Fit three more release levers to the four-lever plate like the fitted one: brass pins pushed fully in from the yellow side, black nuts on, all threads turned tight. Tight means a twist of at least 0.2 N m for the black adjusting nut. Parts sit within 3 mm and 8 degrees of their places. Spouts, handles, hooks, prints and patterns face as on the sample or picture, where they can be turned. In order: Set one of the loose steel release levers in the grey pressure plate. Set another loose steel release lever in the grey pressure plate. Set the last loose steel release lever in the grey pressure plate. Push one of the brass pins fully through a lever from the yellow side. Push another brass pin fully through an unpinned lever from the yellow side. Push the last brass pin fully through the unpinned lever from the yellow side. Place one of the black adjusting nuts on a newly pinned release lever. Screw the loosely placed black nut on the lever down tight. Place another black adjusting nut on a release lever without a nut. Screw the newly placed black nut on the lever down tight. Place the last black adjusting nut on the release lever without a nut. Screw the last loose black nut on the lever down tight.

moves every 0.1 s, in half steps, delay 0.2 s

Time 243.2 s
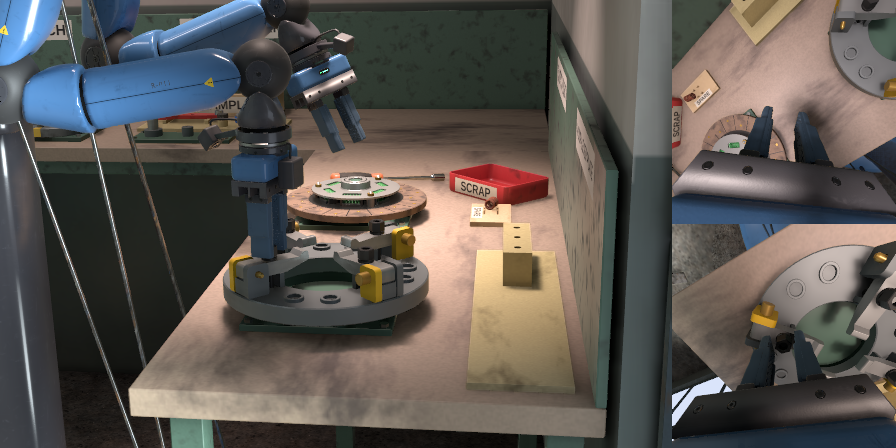C516 R481600578500600500530500595028e401544580 L509583656539591485419527448030e413550691

R500500500500392500500
R500500500500390500500
R500500500498390501500
R500498500498400501472
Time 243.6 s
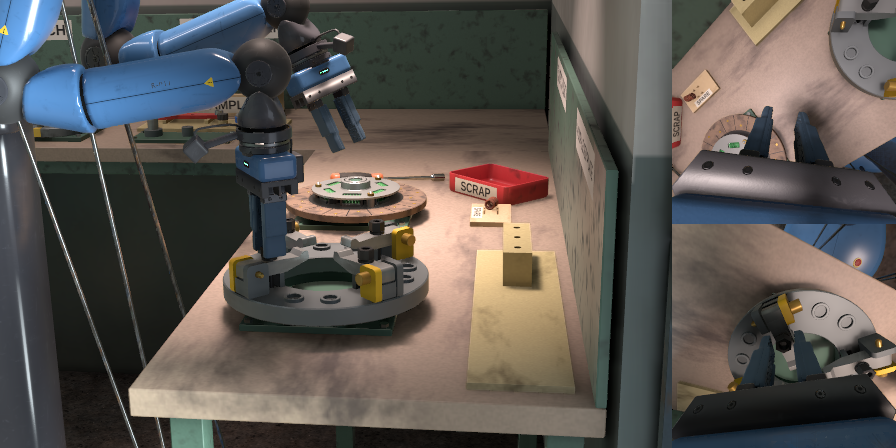C516 R481600578500600500460500592028e401544580 L509583656539591485419527448030e413550691

R500498500500434500500
R500500500500472500500
R497500499500492500500
hold
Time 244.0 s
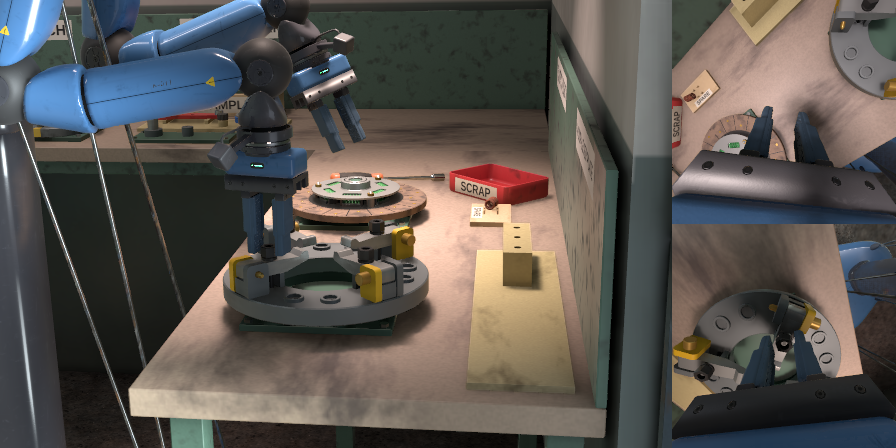C516 R481600578500600500406500535025e401544580 L509583656539591485419527448030e413550691

hold
hold
hold
R500500500500550500500
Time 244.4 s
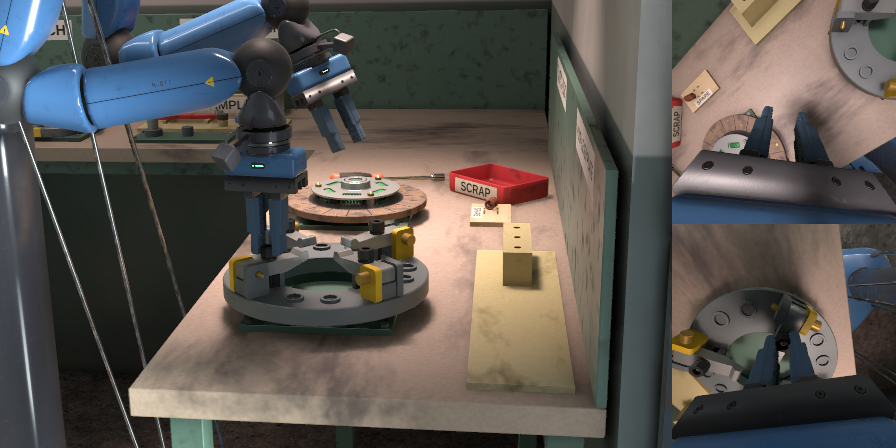C516 R481600579500600500405500531018e401544580 L509583656539591485419526448030e413550691

R500500500500600500500
R500500500500614500500
R499500498500614500500
R500500500500616500500
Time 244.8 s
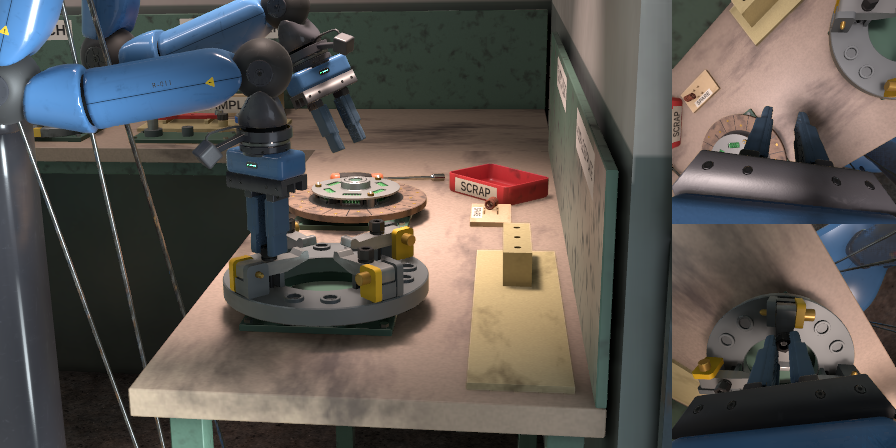C516 R481600578500600500423500564018e401544580 L509583656539591485419527448030e413550691

R498500501500616500500
R498500501500616500500
R498500501500616500500
R498500501500616500500
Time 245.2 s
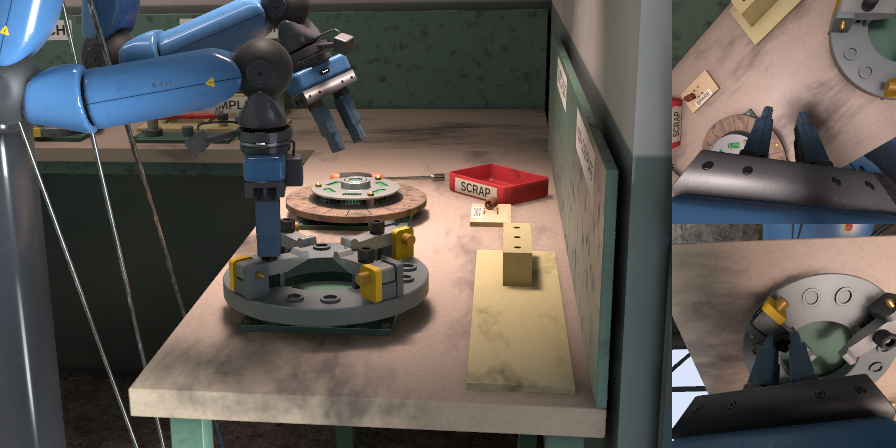C516 R481600578500600500511500599018e401544580 L509583656539591485419527448030e413550691

R498500501500614500500
R498500501500614500500
R499500503500610500500
R499500503500584500500
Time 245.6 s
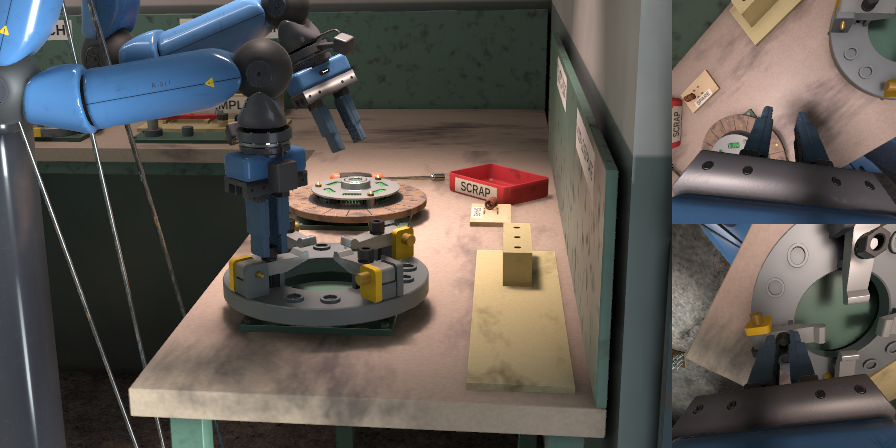C516 R481601578500600500577500563018e401544580 L509583656539591485419527448030e413550691

R499500503500556500500
R499500503500544500500
R501500502500542500500
R501500502500540500500
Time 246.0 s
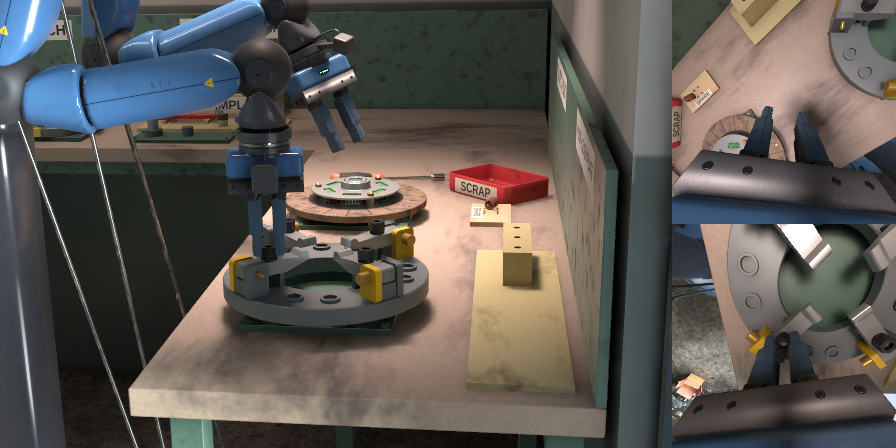C516 R481601578500600500600500499018e401544580 L509583656539591485419527448030e413550691

R501500502500540500500
R501500502500542500500
R501500502500540500500
R501500502500532500500
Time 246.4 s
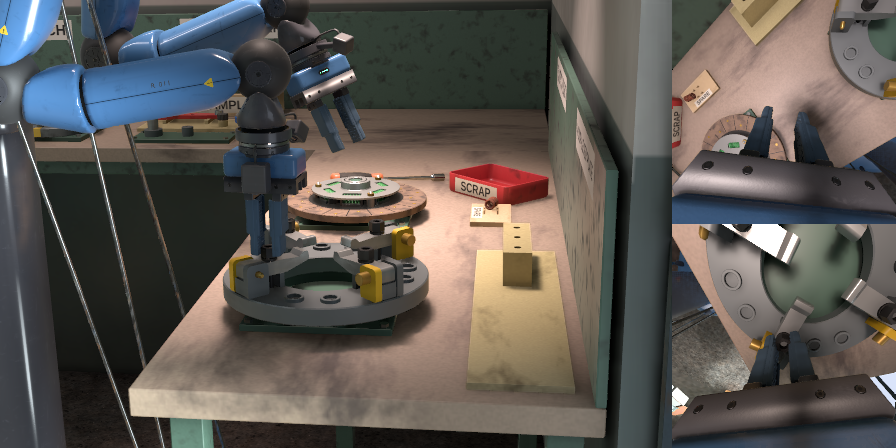C516 R481601578500600500596500473018e401544580 L509583656539591485419527448030e413550691

R500500500500490500500
hold
hold
hold
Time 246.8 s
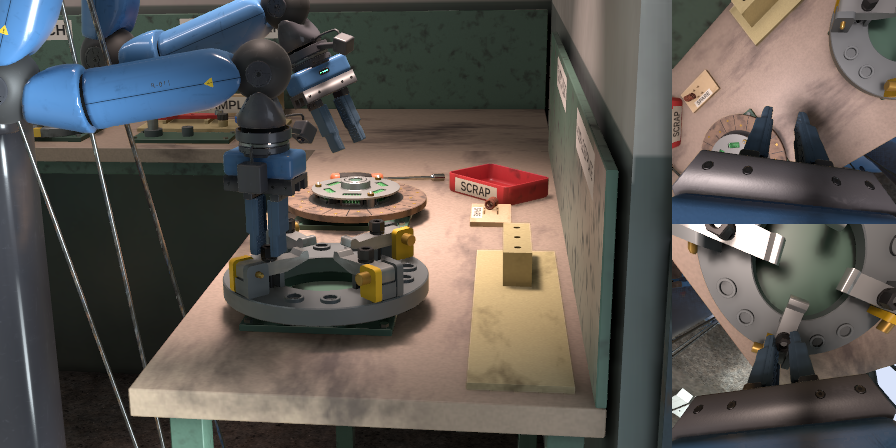C516 R481601578500600500592500460018e401544580 L509583656539591485419527448030e413550691

hold
R501500502500516500500
R501500502500532500500
R500500500500526500500
R500500500500514500500
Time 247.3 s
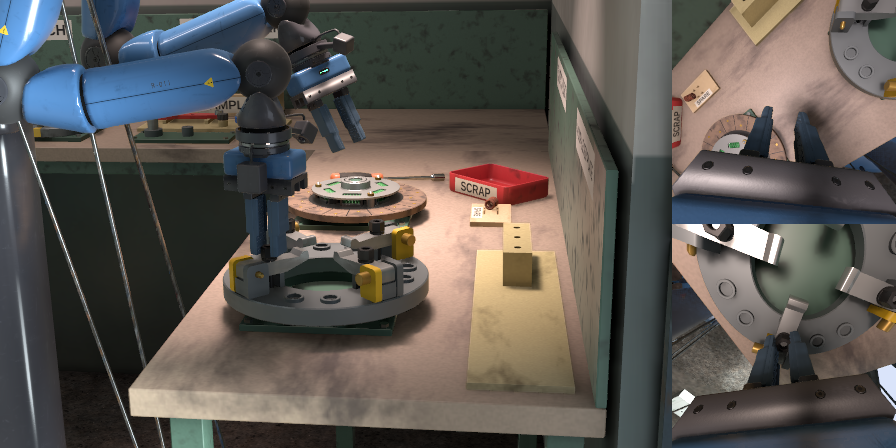C516 R481601578500600500590500456018e401544580 L509583656539591485419527448030e413550691

hold
hold
R500500500500506500514
hold
hold
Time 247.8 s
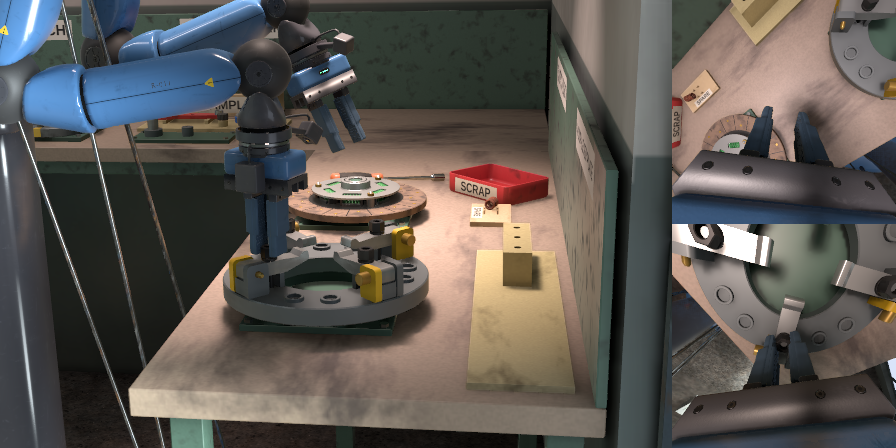C516 R481601578500600500587500450018e401544580 L509583656539591485419527448030e413550691

hold
hold
hold
hold
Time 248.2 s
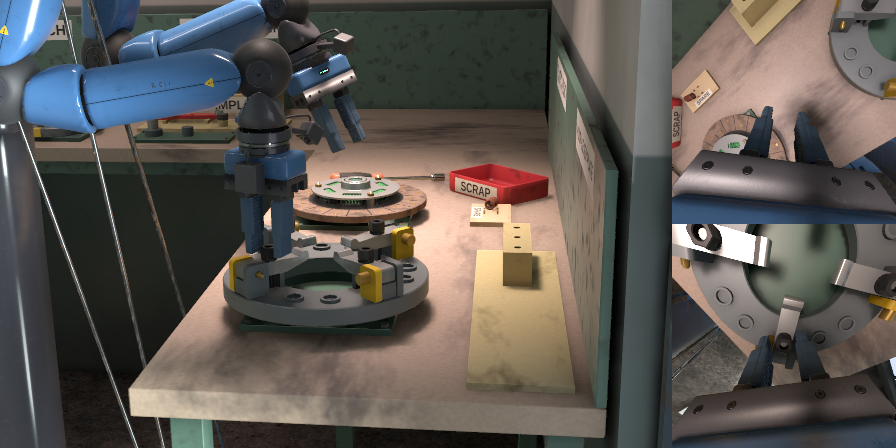C516 R481601578500600500586500449032e401544580 L509583656539591485419527448030e413550691

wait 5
R499488498
R501472497500500500503
R507454492498500496500
R513442482494500494508
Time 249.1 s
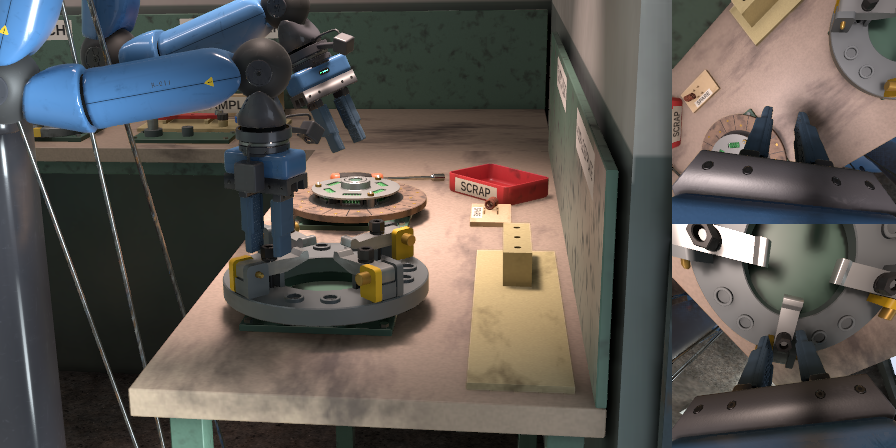C516 R481600578500600500586500448032e401544580 L509583656539591485419527448030e413550691

R526440459492502493500
R541446437491502491505
R548458424490502490500
R548468416489502488505
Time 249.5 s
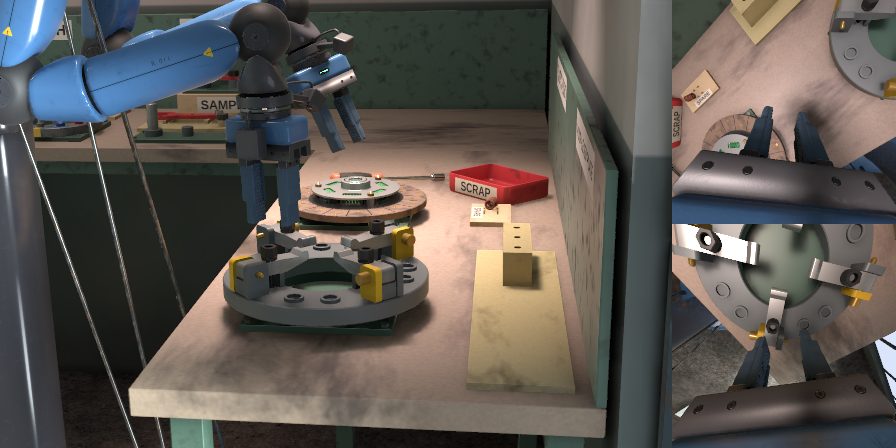C516 R484588573504600496585495448040e404545582 L509583656539591485419527448030e413550691

R548476411489502488500
R545482410488502490505
R542488409488500490500
R540494406489500488505
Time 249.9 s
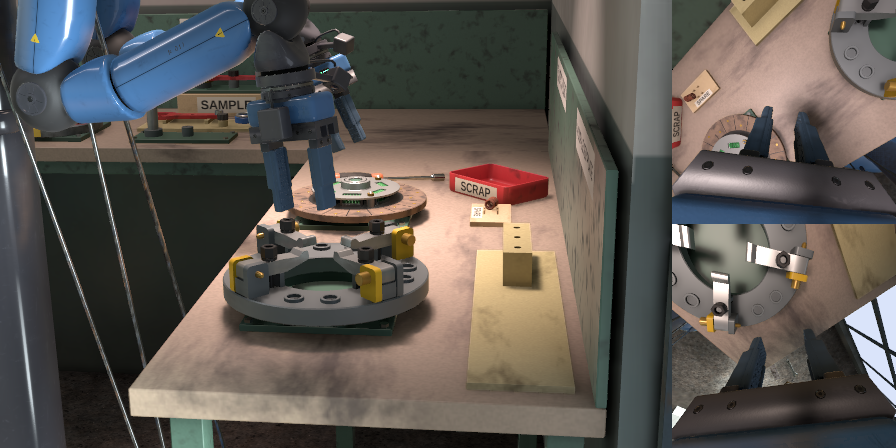C516 R495580555513599489583483447050e416549586 L509583656539591485419526448030e413550691

R535500404489502488500
R530504403487502489505
R523512404488502490500
R515518406490502490504
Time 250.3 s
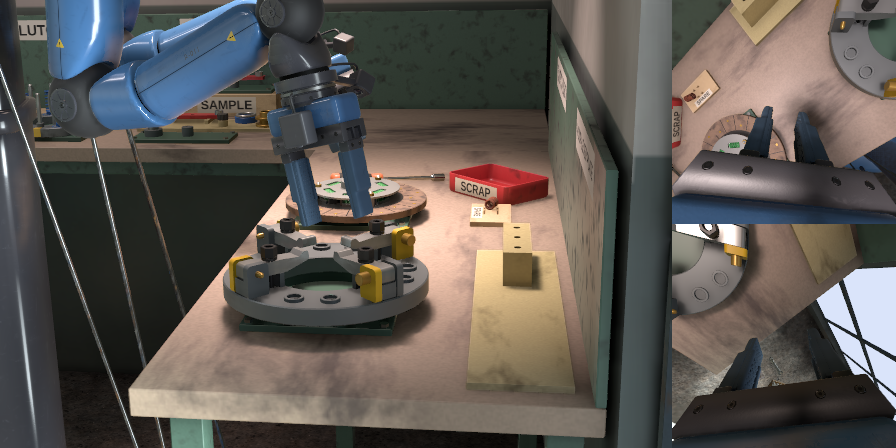C516 R504579534521596482581473448060e427550583 L509583656539591485419527448030e413550691

R507526419490502490500
R498532437491502491500
R495530462493500495500
R498524483495500496500
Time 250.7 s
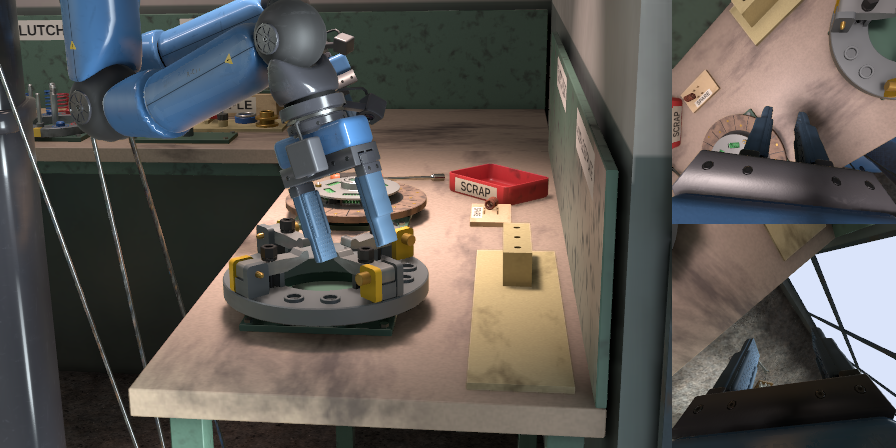C516 R508582514527593474578463450069e434551580 L509583656539591485419526448030e413550691

R500514496
hold
hold
hold
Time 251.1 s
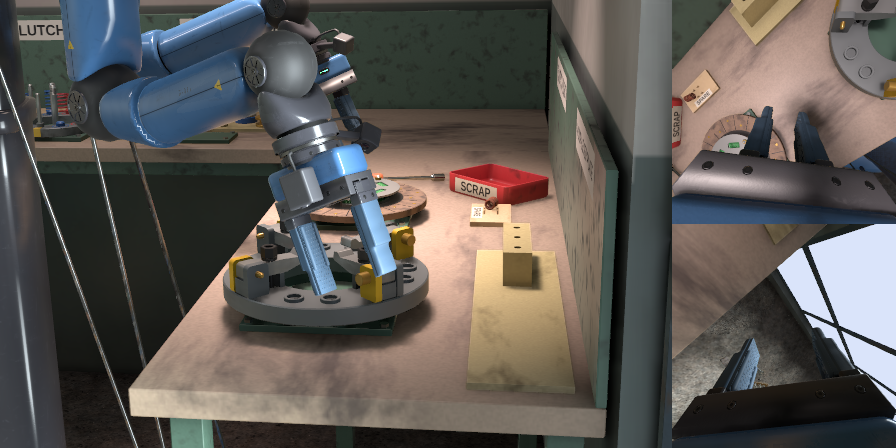C516 R507587509530591471576459451069e433551580 L509583656539591485419527448030e413550691

hold
hold
hold
hold
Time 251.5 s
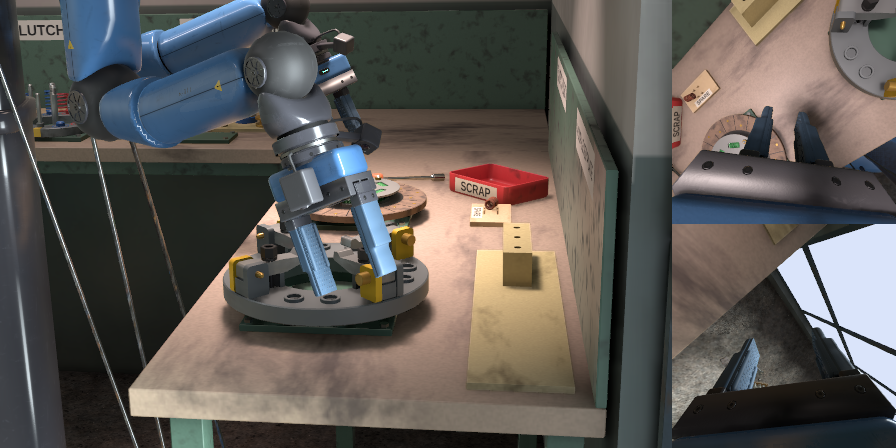C516 R507588509530591471576459451069e433551580 L509583656539591485419527448030e413550691

hold
hold
hold
hold
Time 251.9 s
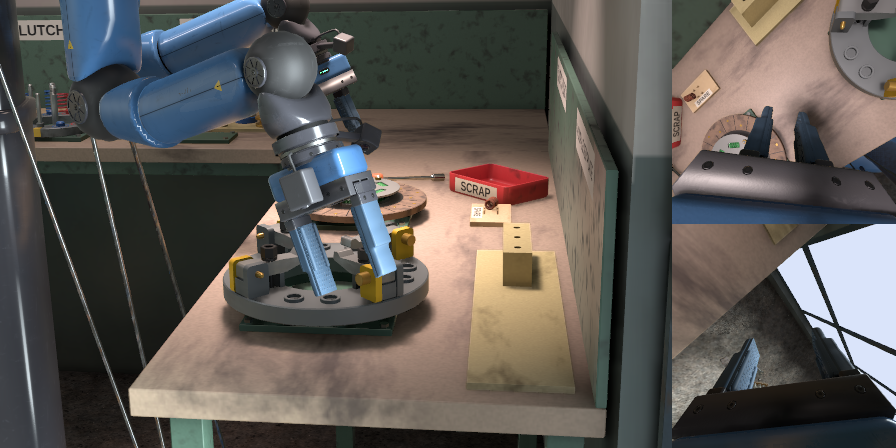C516 R507588509530591471576459451069e433551580 L509583656539591485419527448030e413550691

done
